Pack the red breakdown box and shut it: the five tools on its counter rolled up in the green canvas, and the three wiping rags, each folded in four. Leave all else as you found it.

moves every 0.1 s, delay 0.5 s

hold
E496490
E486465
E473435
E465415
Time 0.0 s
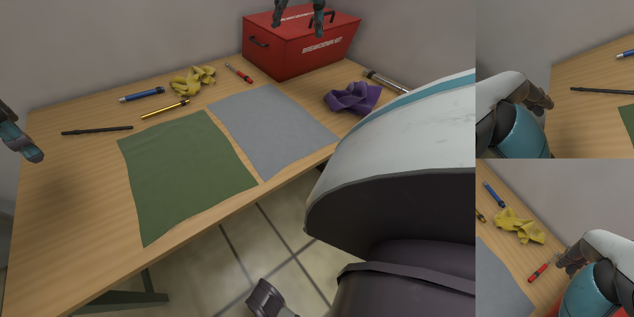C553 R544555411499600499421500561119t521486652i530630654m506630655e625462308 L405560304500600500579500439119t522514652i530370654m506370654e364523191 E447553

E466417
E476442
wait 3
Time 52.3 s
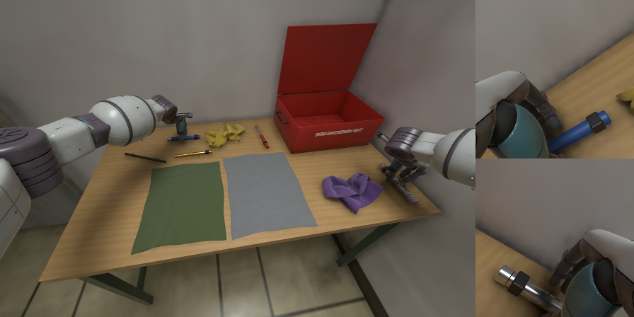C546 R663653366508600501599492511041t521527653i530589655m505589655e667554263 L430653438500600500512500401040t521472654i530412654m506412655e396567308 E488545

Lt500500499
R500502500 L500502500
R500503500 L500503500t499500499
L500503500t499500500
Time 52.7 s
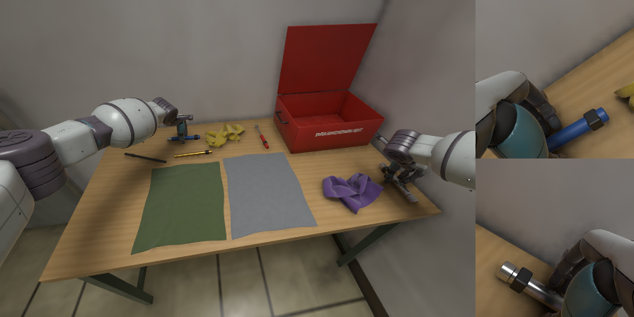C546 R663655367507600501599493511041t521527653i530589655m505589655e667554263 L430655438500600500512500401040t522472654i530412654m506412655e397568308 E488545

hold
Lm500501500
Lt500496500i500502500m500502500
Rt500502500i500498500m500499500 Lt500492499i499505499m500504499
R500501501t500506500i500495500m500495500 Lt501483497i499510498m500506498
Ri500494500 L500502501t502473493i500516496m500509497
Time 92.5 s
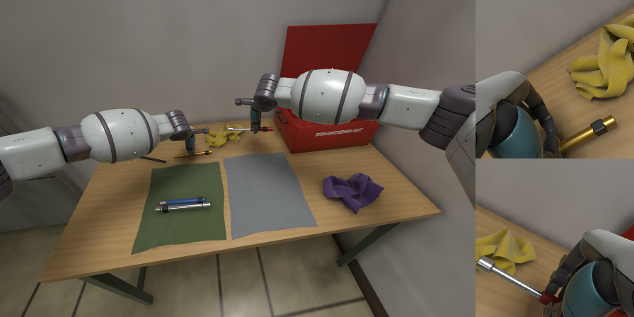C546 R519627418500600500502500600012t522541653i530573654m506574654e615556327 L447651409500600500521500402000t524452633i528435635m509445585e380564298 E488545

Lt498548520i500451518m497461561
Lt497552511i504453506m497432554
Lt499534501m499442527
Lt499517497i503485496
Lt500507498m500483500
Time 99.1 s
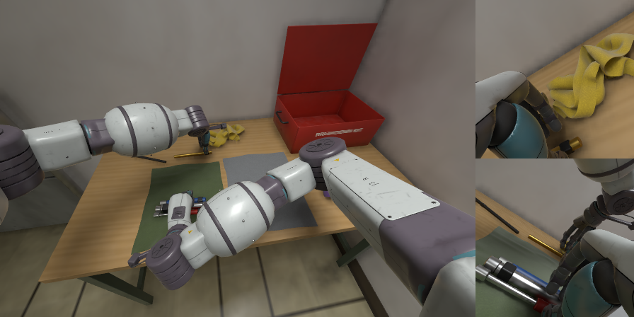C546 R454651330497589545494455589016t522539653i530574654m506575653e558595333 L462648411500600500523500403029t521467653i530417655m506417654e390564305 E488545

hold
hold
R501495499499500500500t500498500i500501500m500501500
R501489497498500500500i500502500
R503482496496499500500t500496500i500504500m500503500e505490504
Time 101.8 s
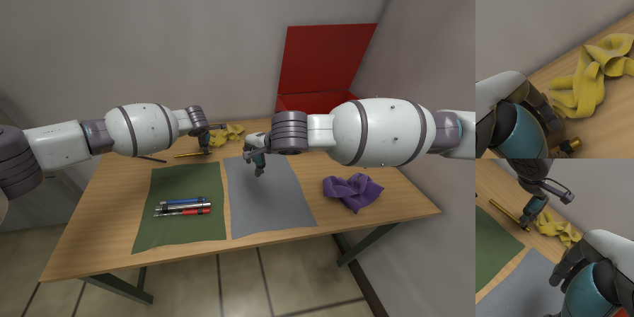C546 R516622357500600501469499595044t521526653i530590654m506590654e638556308 L462648411500600500523500403029t521467653i530417655m506417654e390564305 E488545

hold
hold
L500504500
L500509500
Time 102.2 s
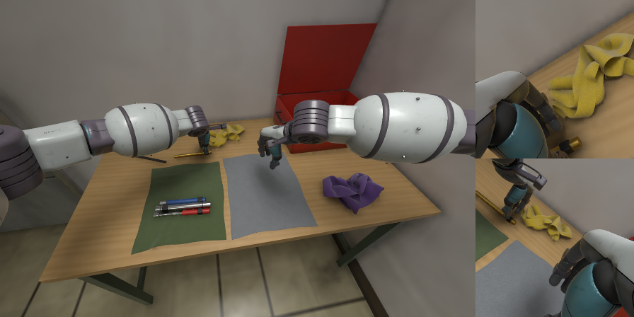C546 R527622364500600500468500595044t521526653i530591654m506590654e646554300 L462649411500600500523500403029t521467653i530417655m506417654e390564305 E488545

L500513500
L500512500
L500512500
L500511500
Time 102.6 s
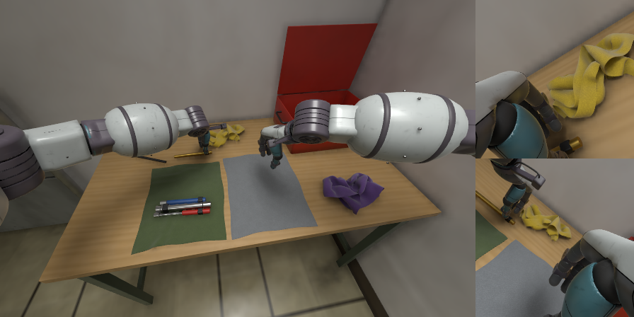C546 R528622364500600500468500595044t521526653i530591654m506590654e646554300 L462649411500600500523500403029t521467653i530417655m506417654e390564305 E488545

L500507500
hold
hold
hold
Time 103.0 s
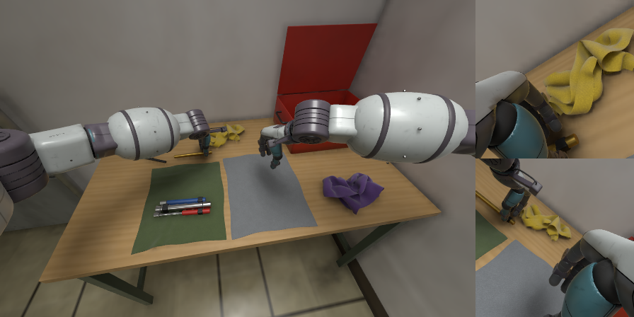C546 R528622364500600500468500595044t521526653i530591654m506590654e646554300 L462653411500600500523500403029t521467653i530417655m506417654e391566305 E488545

Lt500497500i500504500m500503500
Lt500495500i500505500m500505500
Li500506500
Lt500495500i500506500m500505500
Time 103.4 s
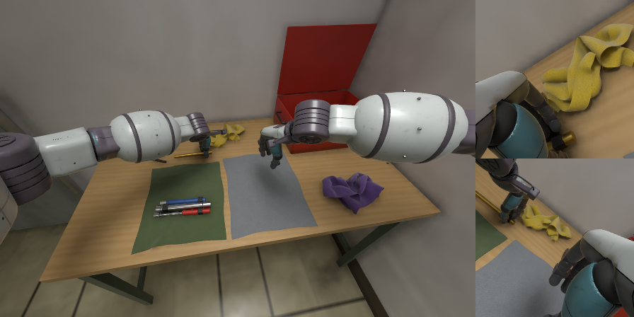C546 R528622364500600500468500595044t521526653i530591654m506590654e646554301 L462655411500600500523500403029t521467653i530417655m506417654e391568305 E488545

L500504500t500495500i500506500m500505500
Lt500495500i500507500m500505500
Lt500495500i500507499m500505500
Lt500500499i500508499m500505500
Lt501495498i500505498m500502499
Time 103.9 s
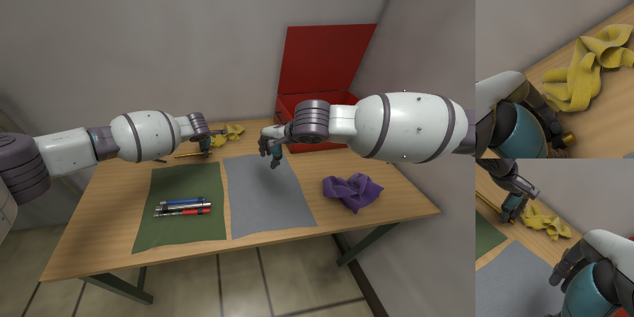C546 R528622364500600500468500595044t521526653i530591654m506590654e646554301 L462655411500600500523500403022t521464653i530422655m506422654e391568305 E488545

Lt501485496i500510497m500504498
Lt503474492i500514494m501506496
Lt503471491i499516494m501507497
Lm501508496
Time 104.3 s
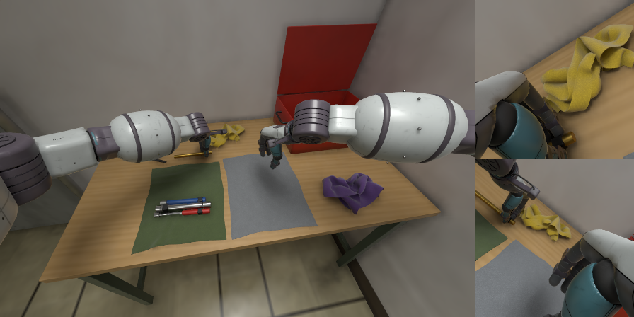C546 R528622364500600500468500595044t521526653i530591654m506590654e646554301 L462655411500600500523500403013t521461654i530427655m506426655e391568305 E488545

Lt503473491
Li500517493
hold
hold
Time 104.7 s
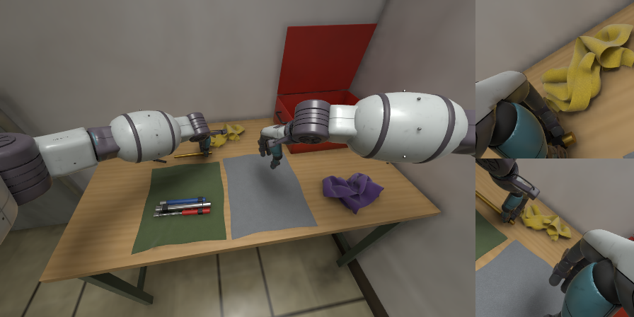C546 R528622364500600500468500595044t521526653i530591654m506590654e646554301 L462655411500600500523500403011t521460653i530429655m506428654e391568305 E488545

hold
L500502500
L500501500
L500498500
L500496500
L500493501e499493501
L500492500
L500492500
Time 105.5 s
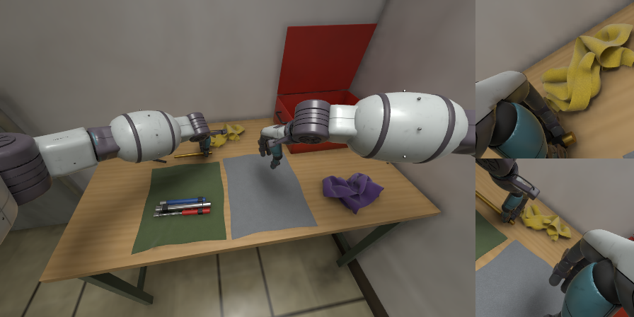C546 R528622364500600500468500595044t521526653i530591654m506590654e646554301 L462655411500600500523500403010t521460653i531429655m506428654e391568305 E488545

L500493499
L499493501
L500495500
L500497500
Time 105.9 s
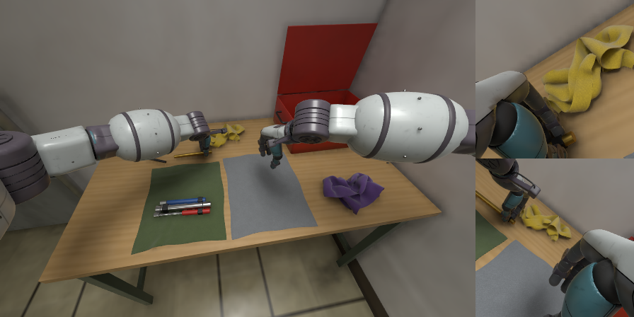C546 R528621364500600500468500595044t521526653i530591654m506590654e646554300 L462653411500600500523500403010t521459653i531429655m506428654e391567305 E488545

hold
hold
hold
L499495500501500497500
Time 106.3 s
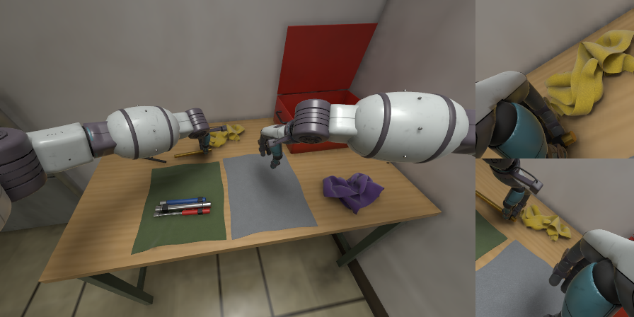C546 R528621364500600500468500595044t521526653i530591654m506590654e646554300 L462651411500600500523500403010t521459653i531429655m507428654e390565305 E488545

L497491499502500494500
L494486498503500490500
L493483497503501488500t504474491m500507498
L490482498503500486500e475499483
L491483498503500486500
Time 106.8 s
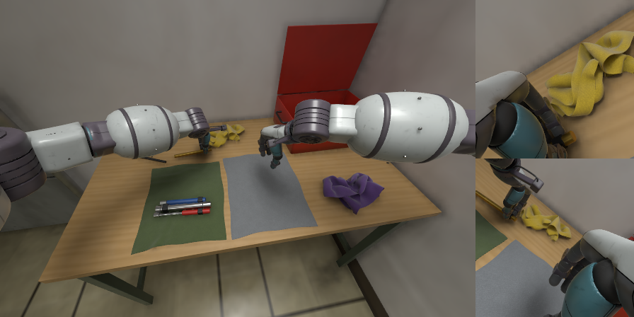C546 R528621364500600500468500595044t521526653i530591654m506590654e646554300 L462650411500600500523500403010t521459653i531429655m507428653e390565305 E488545

L490484497503500486500
L489484496503500485500
L487484497504500485500
L487485497504500485500
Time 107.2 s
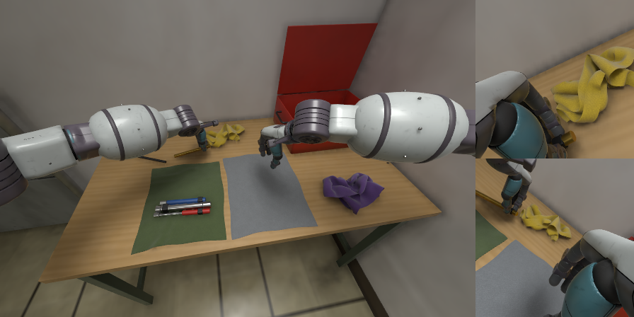C546 R528621364500600500468500595044t521526653i530591654m506590654e646554300 L461644410514599504523500403010t521459653i531429655m506428654e383565300 E488545

L487486496503500486500e480503480
L486487496503500486500e481503480
L486487497504500486500e482503480
L485488496504500485500
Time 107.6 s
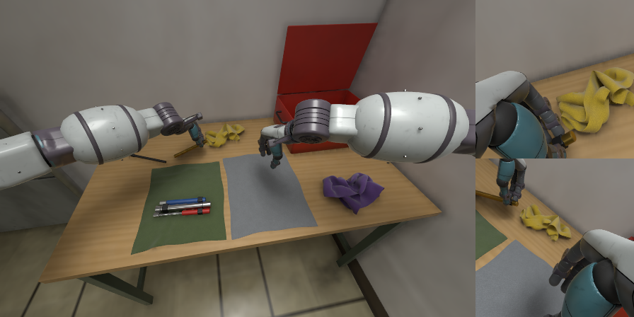C546 R528621364500600500468500595044t521526653i530591654m506590654e646554300 L457638410533594508523500403010t521459653i531429655m506429654e373566293 E488545

L484489496503500485500
L483490495503500485500
L482490496503500486500
L483491495504500486500
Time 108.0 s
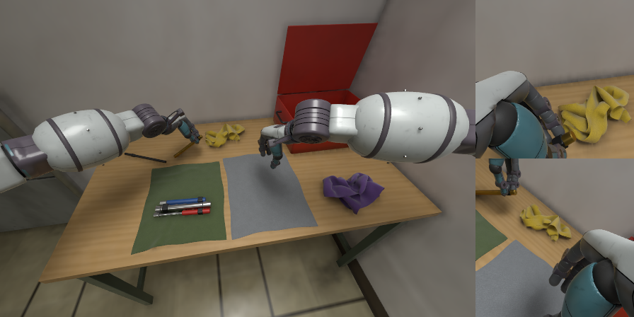C546 R528621364500600500468500595044t521526653i530591654m506590654e646554300 L453632409550585512523500403010t521459653i531429655m506429654e365568285 E488545

L482492496504500486500
L482493496504500486500
L482495496503500486500t505474490
L482497496503500486500
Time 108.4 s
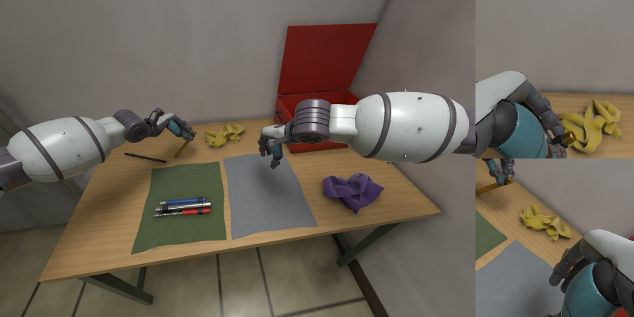C546 R528621364500600500468500595044t521526653i530591654m506590654e646554300 L447627407567573516523500403010t521459653i531429655m506429654e359570277 E488545

L482498496503500485500
L482498495503500485500
L482494493503500486500
L483489491503500488500
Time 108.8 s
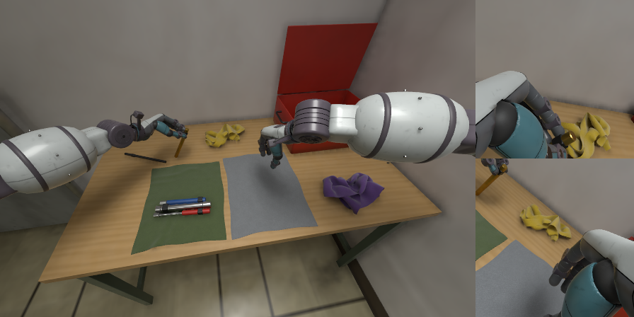C546 R528621364500600500468500595044t521526653i530591654m506590654e646554300 L441623406579558519523500403010t521459653i531429655m506429654e354572270 E488545

L487482488503501491500e498516483
L491478485502502494500
L494478482501503496500
L494482478500504497500
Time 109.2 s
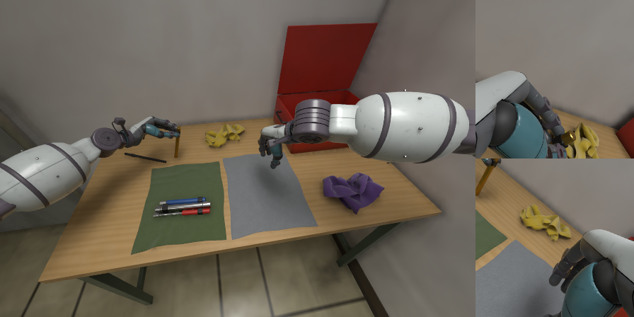C546 R528621364500600500468500595044t521526653i530591654m506590654e646554300 L434621404589541521523500403009t522459653i531428655m506429654e354586261 E488545

L493490470500504498500
L491496463500503499500
L492499459500503500500
L493498459500504500500e486494466
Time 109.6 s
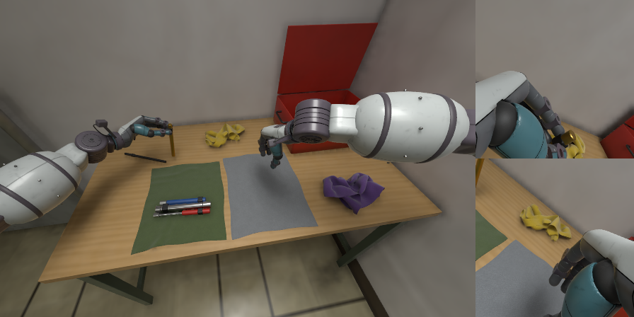C546 R528621364500600500468500595044t521526653i530591654m506590654e646554300 L429613399593530520521500402009t522459653i531428655m506429654e353594254 E488545

L496499459500504500500e487493466
L496499459500503499500e488494465
L498500458500503499500e489494465
L498499458500503500500
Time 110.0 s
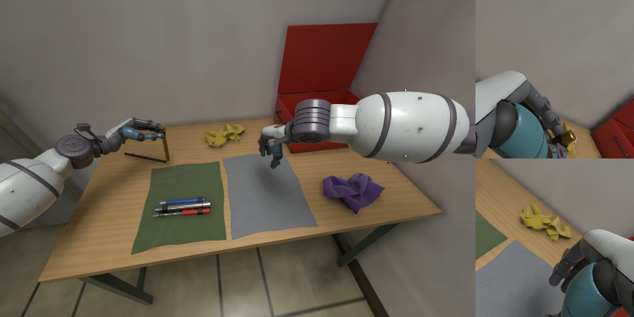C546 R528621364500600500468500595044t521526653i530591654m506590654e646554300 L426610386594529517517500402009t522459653i531428655m506429654e348593244 E488545

L500499459500503500500t505475491i498519492
L502500460
L504501464500502500500
L505502468500502500500
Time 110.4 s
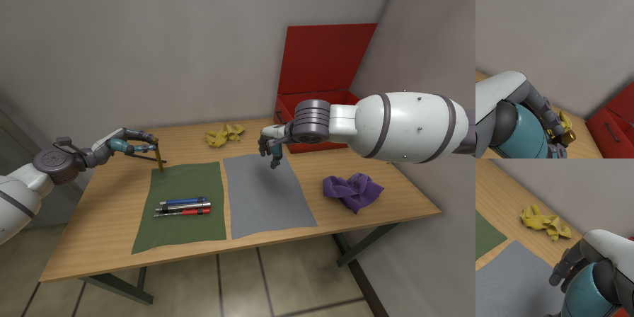C546 R528622364500600500468500595044t521526653i530591654m506590654e646554300 L424610370595529513514500401009t522458653i531428655m506429654e343590230 E488545

L505503471500502501500
L505505472499502502500e495488481
L504504477e495487485
L504504483499501501500e496490488
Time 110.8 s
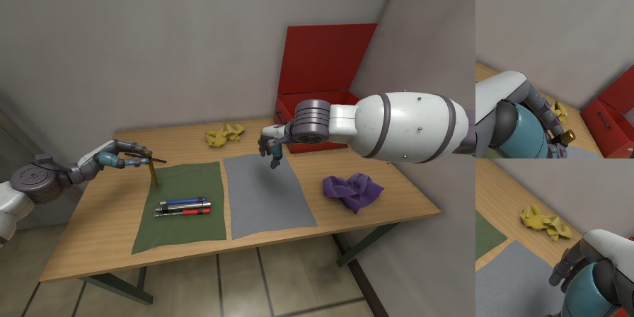C546 R528621364500600500468500595044t521526653i530591654m506590654e646554300 L424610354595529511511500401009t522459653i529428655m506429654e339587216 E488545

L502502490500501501500e498494494
hold
hold
hold
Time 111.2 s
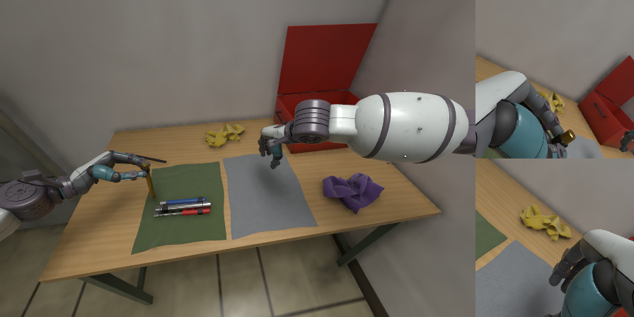C546 R528621364500600500468500595044t521526653i530591654m506590654e646554300 L426611342595531509509500400009t522459653i529428655m506429654e336583207 E488545

L501504500
L502509501500500502500
L504515501500500503500
L506516502499500505500
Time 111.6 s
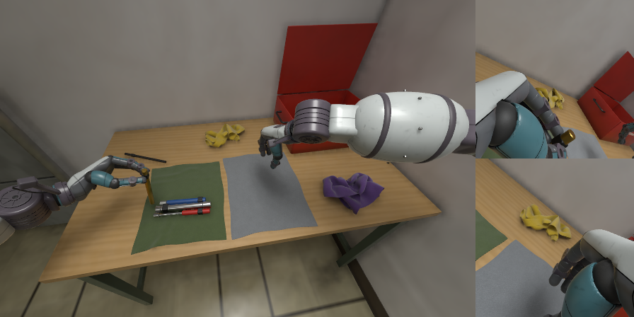C546 R528621364500600500468500595044t521526653i530591654m506590654e646554300 L427612338594532508509500400009t522459653i529428655m506429654e335580204 E488545

L511515502499500509500
L515510503499500512500
L517506502499500513500t504475491e496481519
L518503501499500513500e496483516
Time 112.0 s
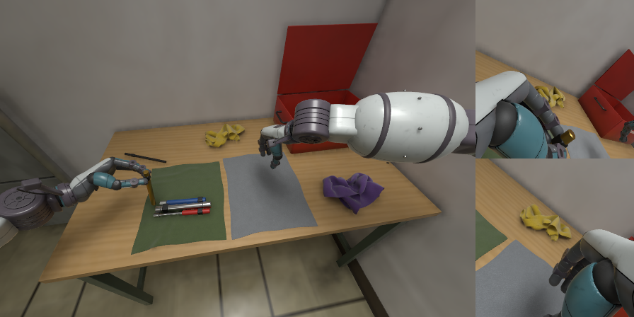C546 R528621364500600500468500595044t521526653i530591654m506590654e646554300 L427615339594533508508500400009t522459653i529428655m506429654e336581204 E488545

L517502500499500514500e498486517
L518502500499500514500e500491518
L518503502498500515500e502500518
L518505502498500515500e504507518
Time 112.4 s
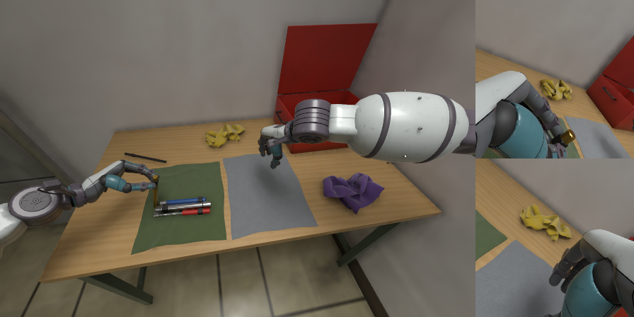C546 R528621364500600500468500595044t521526653i530591654m506590654e646554300 L432621339589545507508500400009t522459653i529428655m506429654e335578209 E488545

L518506502499500515500e506511519
L518506502499500515500
L518507502499500515500
L517508502498500515500
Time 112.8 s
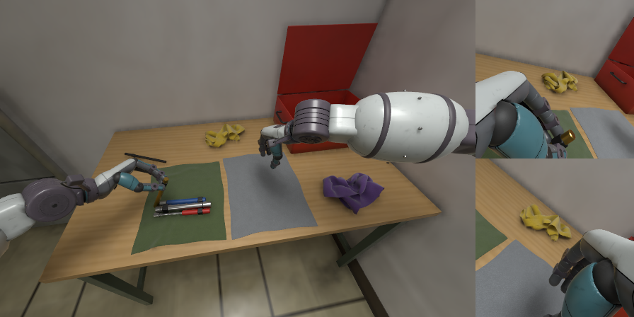C546 R528621364500600500468500595044t521526653i530591654m506590654e646554300 L439623340579560507508500400009t522459653i529428655m506429654e334572215 E488545

L517508501498500515500
L516509501499501515500
L516510500499501515500
L515511501498500515500
